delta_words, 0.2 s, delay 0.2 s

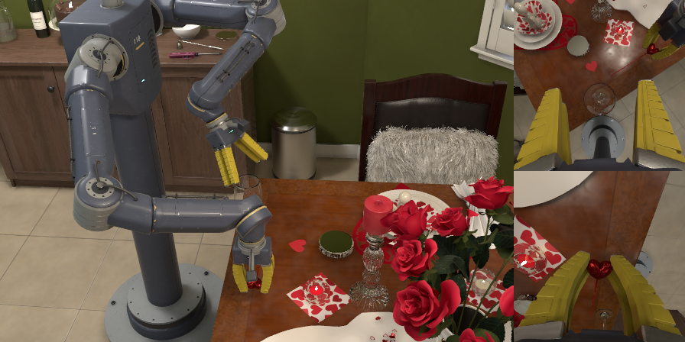R -56 1104 1022, 0 100 0, -99 0 12, 31. L -65 929 1280, 47 82 -32, -57 0 -82, 110. Camera 1167, -3 58 81, 100 5 0

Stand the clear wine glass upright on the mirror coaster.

R right 0 close 31 L left 1 down 59 away 3 tipaway 0 open 1
